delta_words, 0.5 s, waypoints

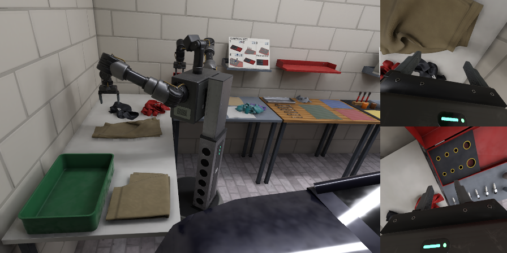R -60 544 2062, 1 99 17, 100 0 -6, 50. L -518 612 1461, -1 100 9, -99 0 -12, 104. Base. Camera 1626, 3 46 89, 100 -7 0

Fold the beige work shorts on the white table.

R right 0 L left 8 down 24 away 8 cw 1 close 5 B500500500
